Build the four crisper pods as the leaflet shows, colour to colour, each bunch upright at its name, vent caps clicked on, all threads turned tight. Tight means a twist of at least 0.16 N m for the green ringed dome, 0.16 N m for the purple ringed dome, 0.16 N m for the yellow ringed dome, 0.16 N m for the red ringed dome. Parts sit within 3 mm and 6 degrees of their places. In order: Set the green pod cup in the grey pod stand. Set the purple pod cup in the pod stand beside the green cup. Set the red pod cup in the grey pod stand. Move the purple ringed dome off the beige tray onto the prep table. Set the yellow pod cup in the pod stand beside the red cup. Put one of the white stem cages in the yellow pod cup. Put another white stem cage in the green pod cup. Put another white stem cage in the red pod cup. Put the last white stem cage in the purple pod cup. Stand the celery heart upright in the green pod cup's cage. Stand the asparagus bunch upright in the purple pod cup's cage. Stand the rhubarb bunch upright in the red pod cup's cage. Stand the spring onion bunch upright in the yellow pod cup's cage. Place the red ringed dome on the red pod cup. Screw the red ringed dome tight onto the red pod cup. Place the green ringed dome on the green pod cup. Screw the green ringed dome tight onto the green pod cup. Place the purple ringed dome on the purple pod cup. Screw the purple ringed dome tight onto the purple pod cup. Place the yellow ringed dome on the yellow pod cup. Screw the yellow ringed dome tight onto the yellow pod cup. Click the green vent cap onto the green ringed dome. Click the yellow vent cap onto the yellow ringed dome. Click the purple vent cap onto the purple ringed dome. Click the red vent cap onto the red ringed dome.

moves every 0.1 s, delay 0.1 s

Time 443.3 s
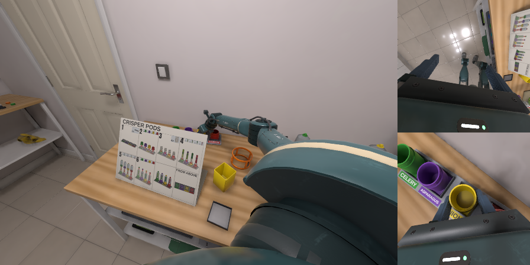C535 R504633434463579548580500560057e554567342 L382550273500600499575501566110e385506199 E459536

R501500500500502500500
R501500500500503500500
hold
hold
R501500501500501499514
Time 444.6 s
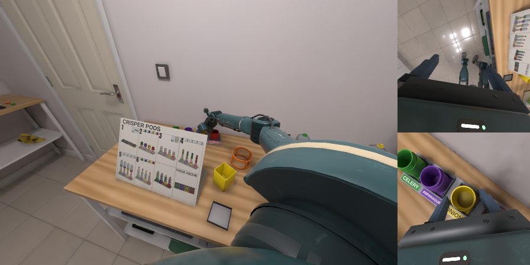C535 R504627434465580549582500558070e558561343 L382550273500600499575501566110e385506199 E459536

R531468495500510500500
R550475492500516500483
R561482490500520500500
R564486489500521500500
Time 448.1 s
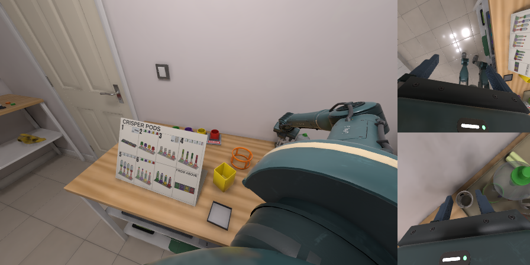C535 R630625410544580542569500427053e597544322 L382550273500600499575501566110e385506199 E459536

R500508500
hold
R500501500
R500500500500500500490
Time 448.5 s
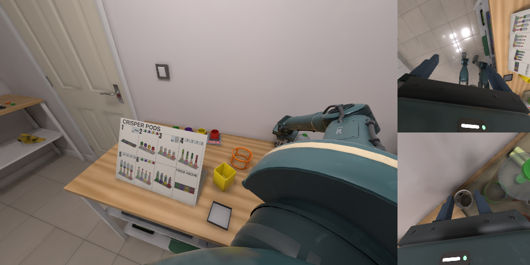C535 R630628410544580542569500427047e596545323 L382550273500600499575501566110e385506199 E459536

hold
hold
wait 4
R500499500
R500497500
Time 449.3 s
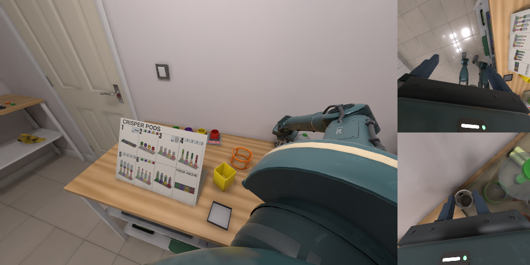C535 R630628410544580542569500427042e596545323 L382550273500600499575501566110e385506199 E459536

R500489500
R496480501
R481473504500497500500
R463471508500493500500
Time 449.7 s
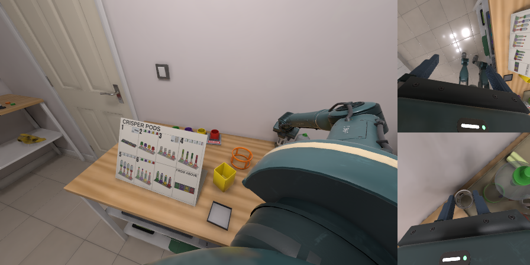C535 R624619411543580543571500430042e599542320 L382550273500600499575501566110e385506199 E459536

R449475511500491500500
R442481513500490500500
R438487514500489500500
R437490514500488500500
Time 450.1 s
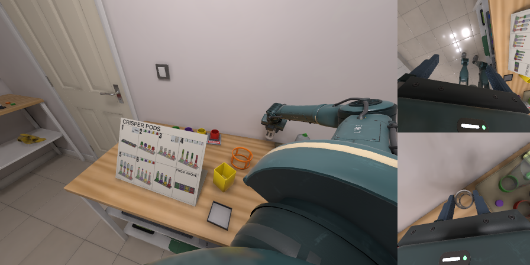C535 R603611415537580548580500440042e599541320 L382550273500600499575501566110e385506199 E459536

R437491513500488500500
R437492513500488500500
R437493513500489500500
R437494513500489501500
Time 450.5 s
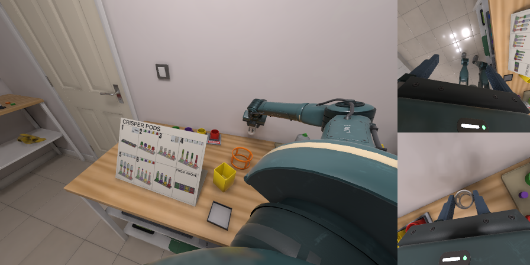C535 R576608421528580554589499454042e593545326 L382550273500600499575501566110e385506199 E459536

R436494513500488501500
R436494513500488500500e474508520
R437494513500489500500e470506521
R437494513501489500500
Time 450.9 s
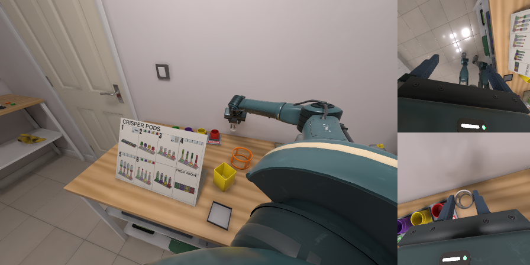C535 R548605427518580558596500470042e581549335 L382550273500600499575501566110e385506199 E459536

R437497512500488500500
R437498513500488500500
R436501513500489500500
R439505512501489500500
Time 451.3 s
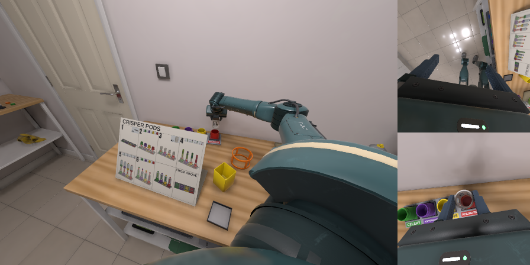C535 R520604432508580560599500487042e565552343 L382550273500600499575501566110e385506199 E459536

R452512509501491501500
R468517506500494501500
R485514502500497500500
R495508500
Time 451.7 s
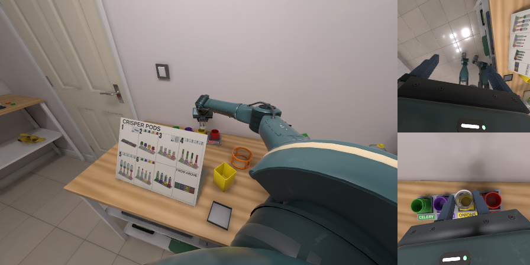C535 R505610435502580560600500497042e553556345 L382550273500600499575501566110e385506199 E459536

R500503500
hold
hold
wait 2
R499504499
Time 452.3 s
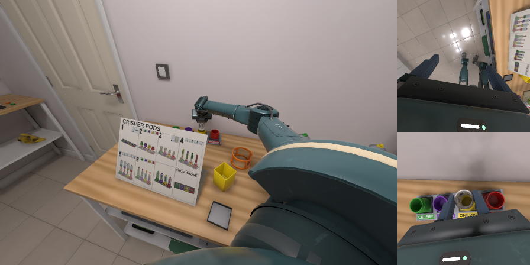C535 R505610435502580561600500497042e552556345 L382550273500600499575501566110e385506199 E459536

R498509499
R498512499
R500513500
R500517500
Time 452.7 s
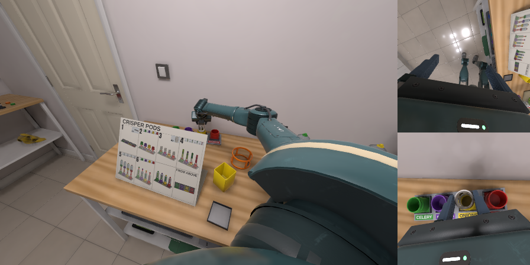C535 R505615435502580561600500497042e551558345 L382550273500600499575501566110e385506199 E459536

R500522500
R500523499
R500518500
R500510500
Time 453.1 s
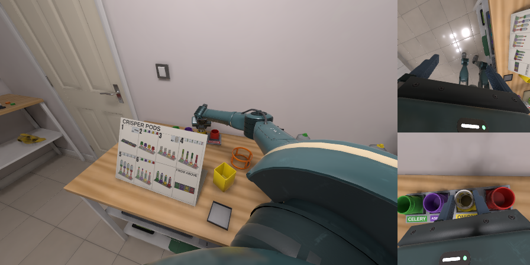C535 R505624435502580561600500497042e549562344 L382550273500600499575501566110e385506199 E459536

hold
hold
R500501500500500500513
hold
R500501500
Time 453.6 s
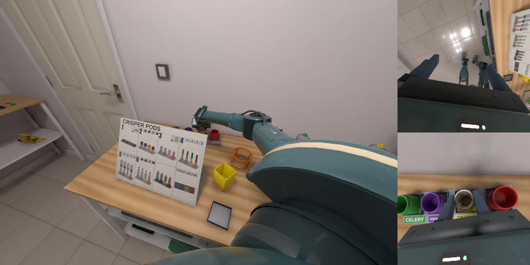C535 R504625435502579561600500497055e549562344 L382550273500600499575501566110e385506199 E459536

hold
hold
hold
Re499496501
Re498489503
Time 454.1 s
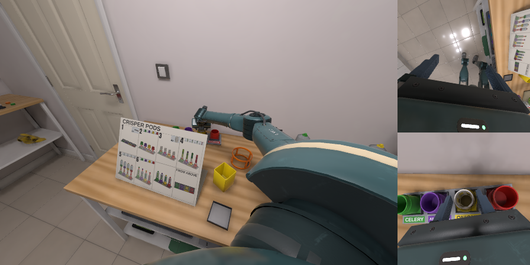C535 R504625435502579561600500497055e549562345 L382550273500600499575501566110e385506199 E459536

Re497486504
Re498487503
Re497487503
Re496487503
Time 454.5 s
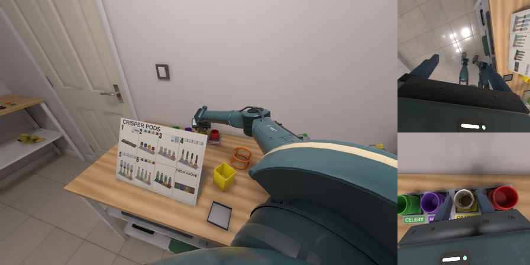C535 R505625435502579561600500497055e547556346 L382550273500600499575501566110e385506199 E459536

R500500499e495486503
Re496488502
Re493488503
R500501500499500500500e492489502
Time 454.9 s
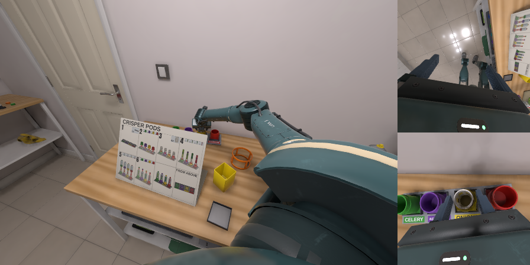C535 R505625435502579561600500497055e545551347 L382550273500600499575501566110e385506199 E459536

Re491489502
hold
hold
hold
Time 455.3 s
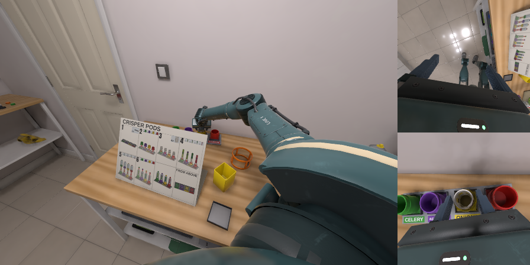C535 R504625435502580560600500497055e543548347 L382550273500600499575501566110e385506199 E459536

R500491500
R502480499500499500500
R514472494498495500500
R528470487495490500505
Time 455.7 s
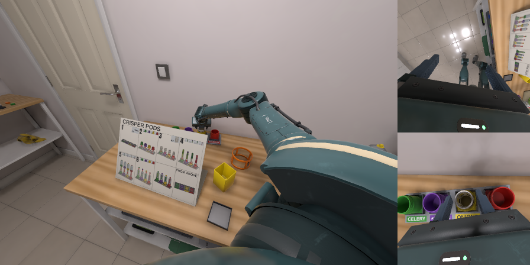C535 R505619434501580560600500499055e549543347 L382550273500600499575501566110e385506199 E459536

R541474481493485500500
R548481477491482499500
R553486475490480498500
R553488475490480497500
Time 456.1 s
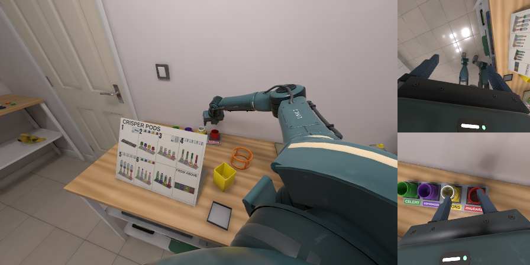C535 R526609424488587548597500525060e574539339 L382550273500600499575501566110e385506199 E459536

R555490475491480497500
R556492474491479496500
R557493473491479495500
R556493474491479495500
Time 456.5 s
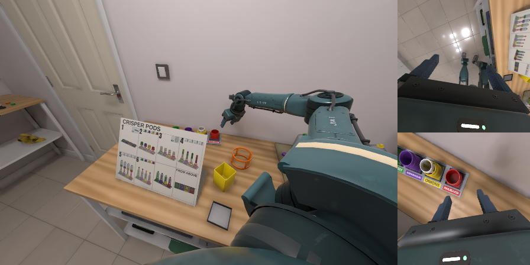C535 R547605415481592534587499550060e591542328 L382550273500600499575501566110e385506199 E459536

R557493475492480494500
R557493475492480494500
R558493475493480493500
R558493475494480492500
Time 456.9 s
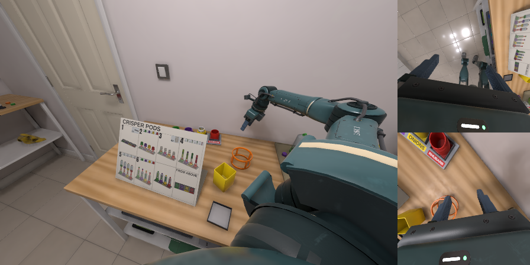C535 R572602404481597517568500573060e599544320 L382550273500600499575501566110e385506199 E459536

R558493475494480492500
R559493475494479492500e508506488
R559493476495479491500e508506488
R559493476496480490500e508506488
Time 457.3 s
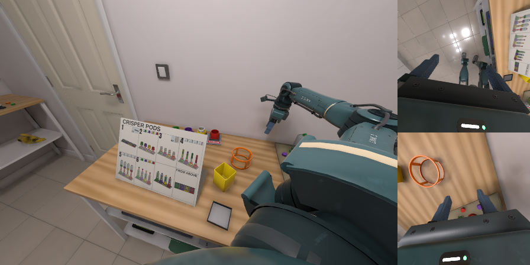C535 R600599391491599504539500592060e603547314 L382550273500600499575501566110e385506199 E459536

R559494476497480490500
R559497477498479490500
R560502477498479490500
R559507478498480490500e507504485
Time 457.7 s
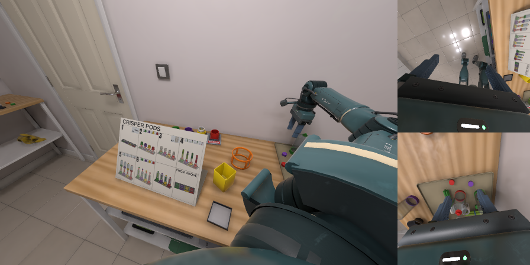C535 R623597382503600500513499599060e607548308 L382550273500600499575501566110e385506199 E459536

R556515479500481491500
R552525481500482492500
R544537484500485492500
R532545489501488494500e502510494
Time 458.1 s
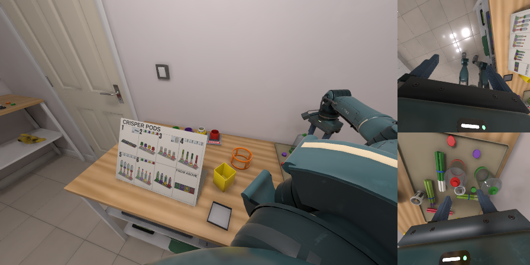C535 R646606373515599502486500599060e610550302 L382550273500600499575501566110e385506199 E459536

R518543493501493497500e499514498
R507534497501497499500
R501520500
R500509500
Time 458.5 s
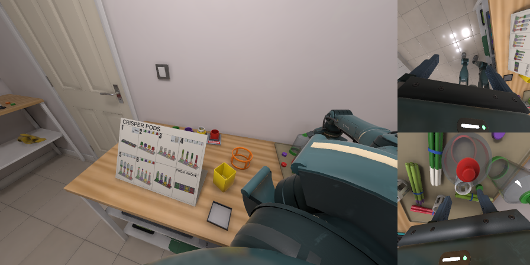C535 R653623370519598505477500597060e609554302 L382550273500600499575501566110e385506199 E459536

hold
hold
R500500501
hold
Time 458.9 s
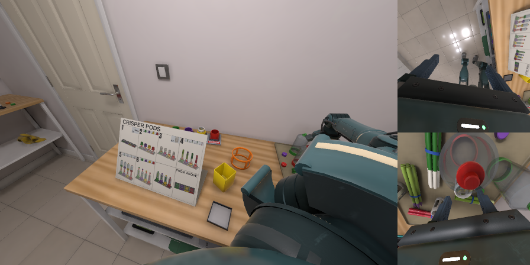C535 R653624371519598505477500597060e609555303 L382550273500600499575501566110e385506199 E459536

hold
hold
R500506500
R500511500
R501514500
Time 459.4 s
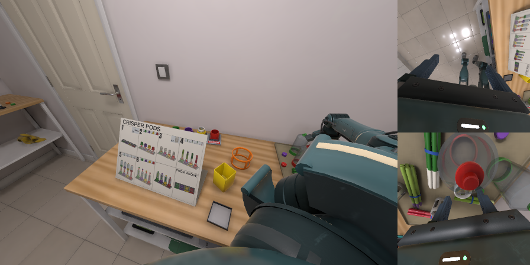C535 R653626371519598505477500597060e608555303 L382550273500600499575501566110e385506199 E459536

R500513500
R500508500
hold
hold
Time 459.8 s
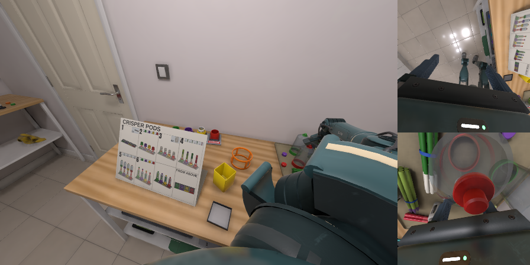C535 R653630371519598505477500597060e608556304 L382550273500600499575501566110e385506199 E459536

R500500500500500500487
hold
hold
hold
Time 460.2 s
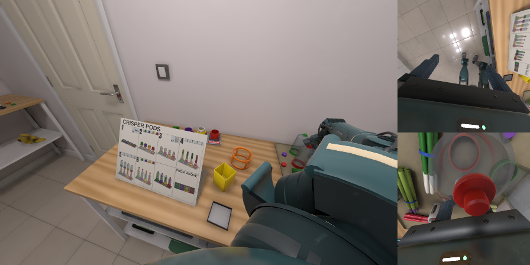C535 R653630371519598505477500597047e608557305 L382550273500600499575501566110e385506199 E459536

R500499500500500500491
hold
hold
hold
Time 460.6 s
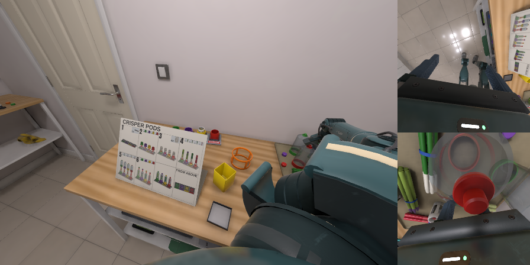C535 R653630371519598505477500597042e608556304 L382550273500600499575501566110e385506199 E459536

R500501500500500500495
hold
R500500500
R500499500
R500496500
R500490500
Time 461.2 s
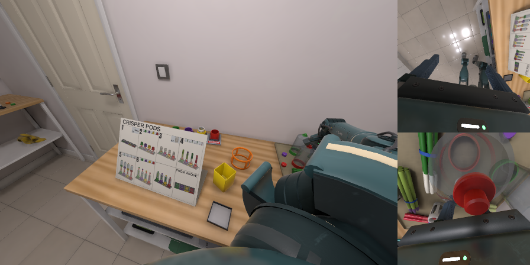C535 R653629371519598505477500597042e608556304 L382550273500600499575501566110e385506199 E459536

R500483500
R500469500
R500456500e506489490
R500448500e505489492
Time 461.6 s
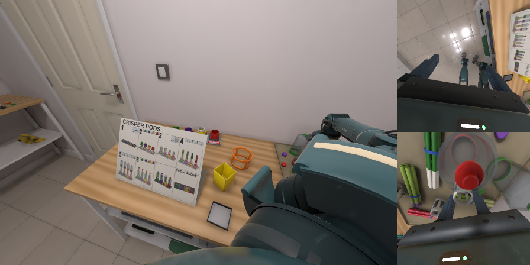C535 R653619371519598505477500597042e610552301 L382550273500600499575501566110e385506199 E459536

R500446500e504487497
R500447500e502486500
R500452500e500488501
R500464500
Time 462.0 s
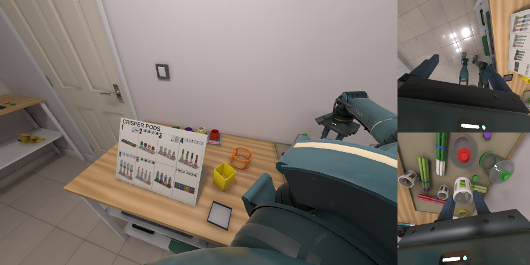C535 R653596371519598505477499597042e611546300 L382550273500600499575501566110e385506199 E459536

R500477500
R500489501
hold
hold
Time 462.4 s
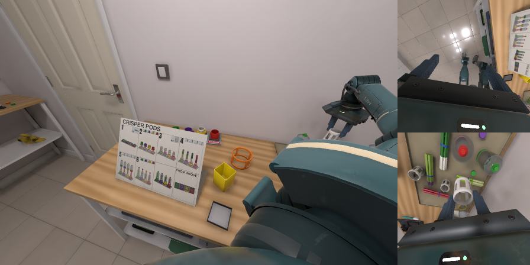C535 R653587371519598505477500597042e611544301 L382550273500600499575501566110e385506199 E459536

hold
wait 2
B508504505
B521512513
B534521521
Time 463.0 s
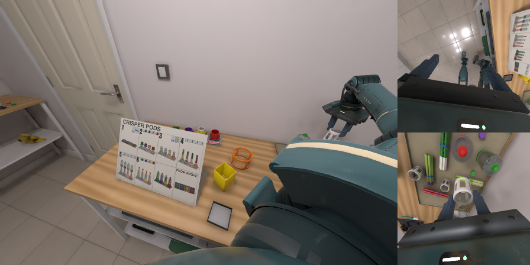C535 R653588371518598505477499597042e607545303 L382549273499600499575501566110e382506199 E459536

B542525526
B542525526
B535521522
B522513514
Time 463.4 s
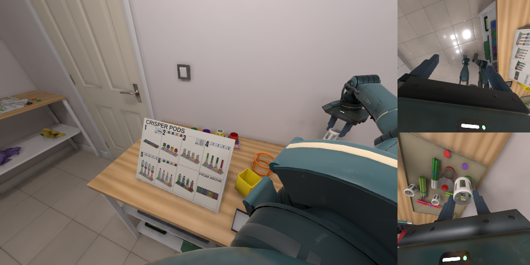C535 R653587371519598505477500597042e609544302 L382550273500600499575501566110e384506199 E459536

B510505507
B511505507
B523510514
B537517523
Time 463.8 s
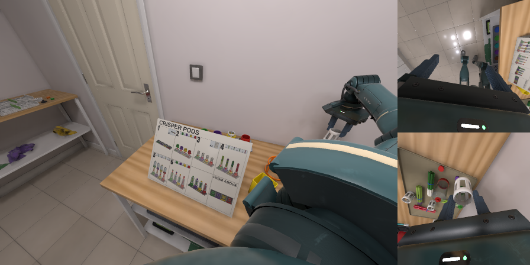C535 R653588371518598505477499597042e607545303 L382549273499600499575501566110e382506200 E459536

B544521527
B543521526
B535516521
B521509513
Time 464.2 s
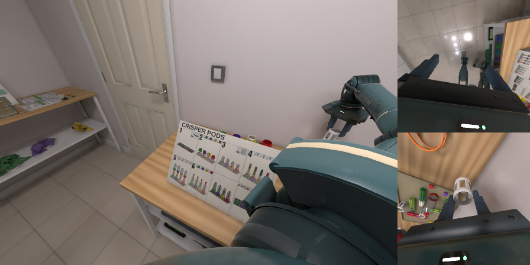C535 R653587371519598505477500597042e609544302 L382550273500600499575501566110e384506199 E459536

hold
hold
hold
hold
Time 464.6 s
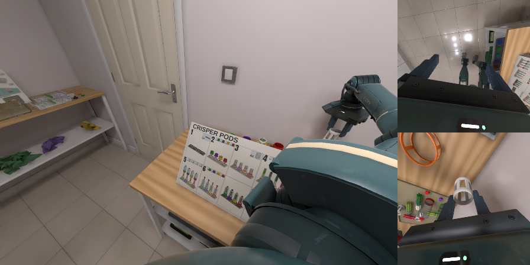C535 R653588371519598505477500597042e610545301 L382550273500600499575501566110e384506199 E459536

hold
hold
hold
hold
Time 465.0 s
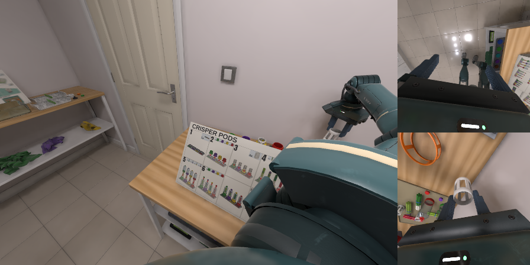C535 R653588371519598505477500597042e611545301 L382550273500600499575501566110e385506199 E459536

hold
R496492502500499500500
R489485505500497500500
R473484513500491500500
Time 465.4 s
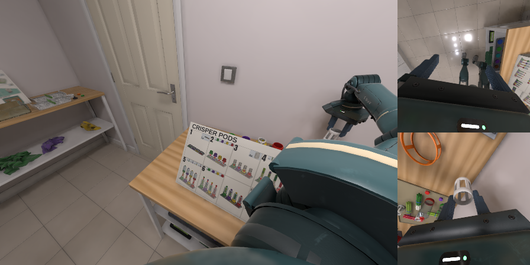C535 R651584372519598505475500597042e611544301 L382550273500600499575501566110e385506199 E459536

R457488521500486500500
R448495525499484500500e495502508
R446500526499483500500
R445504527500483501500
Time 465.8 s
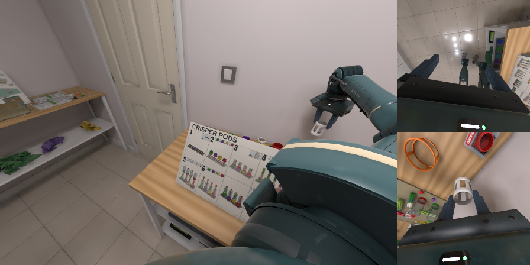C535 R634581380518598508457500590042e609544305 L382550273500600499575501566110e385506199 E459536

R446507526500483501500
R446508526500483500500
R446509526500483500500
R445510526500483501500
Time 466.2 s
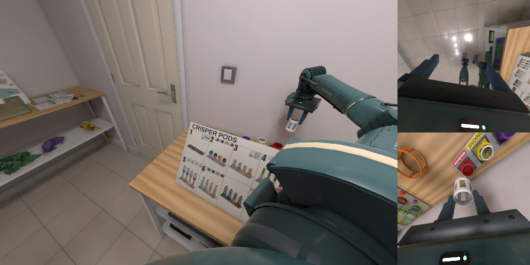C535 R607585393515598513433501574042e605542312 L382550273500600499575501566110e385506199 E459536

R446510526500483501500
R446510526500483500500
R447512525500483500500
R448514525500483500500
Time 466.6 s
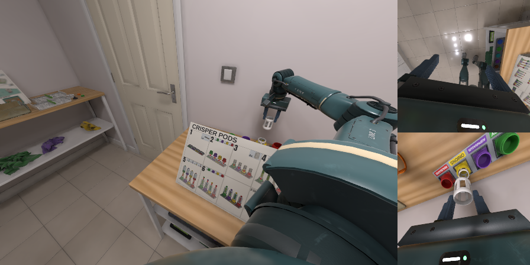C535 R586589403512598516418501557042e596542323 L382550273500600499575501566110e385506199 E459536

R448516525500484500500
R448519525501484501500
R451523523501484501500e469501523 Le500500501
R458530520500487500500
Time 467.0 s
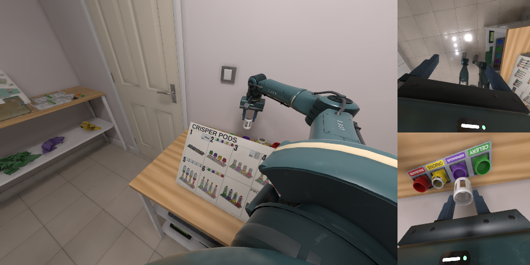C535 R564596414507598518406500535042e583543334 L382550273500600499575501566110e385506199 E459536

R467532516501490500500
R481529509500494500500
R493519503500497500500
R499510500
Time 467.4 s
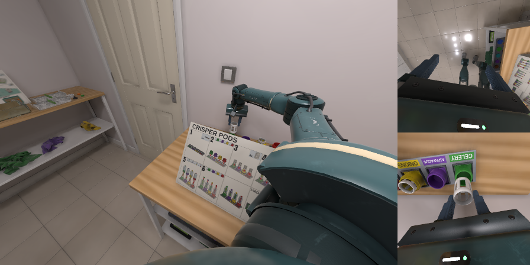C535 R552610420505598519403500523042e575546339 L382550273500600499575501566110e385506199 E459536

R500506500
hold
hold
hold
